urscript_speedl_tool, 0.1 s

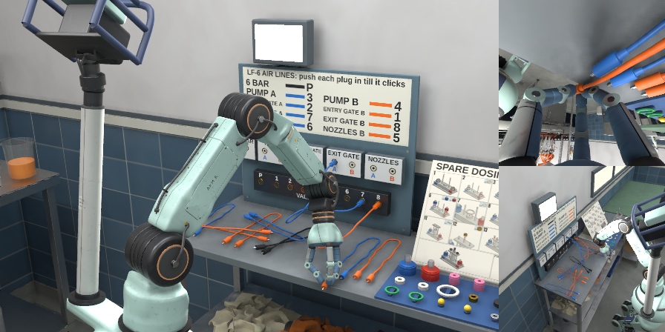R 182 799 1394, 3 87 -49, 92 -22 -34, 3, tips 0 -18 143, 5 4 147, -4 2 147. Base. Camera 1677, -1 32 95, 100 3 0

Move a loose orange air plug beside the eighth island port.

speedl(in_tool([0.000, 0.000, 0.000, 0.00, 0.00, 0.00]), a=5)
rq_move(166)
set_thumb([0.000, 0.000, 0.000])
set_index([0.000, 0.000, 0.000])
set_middle([0.000, 0.000, 0.000])
set_base([0.000, 0.000, 0.00])
